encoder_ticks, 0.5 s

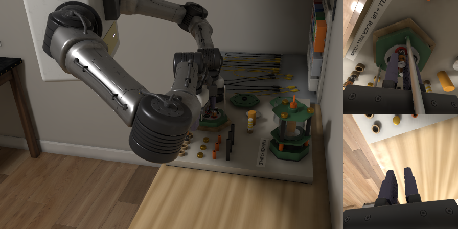R joints 67 53 -87 139 70 -90 16, 325 -190 184, 0 0 -100, 94 -34 0, 16. L joints 65 33 -96 117 63 -83 12, 388 96 93, 0 0 -100, 96 27 0, 13. Torso joints 534. Base. Camera 339 -1117 728, -6 87 -48, 100 4 -6
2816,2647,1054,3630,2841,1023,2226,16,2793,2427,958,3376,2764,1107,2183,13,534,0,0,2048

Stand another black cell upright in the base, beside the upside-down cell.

2816,2647,1054,3630,2842,1023,2226,16,2793,2427,959,3375,2764,1107,2182,28,534,0,0,2048
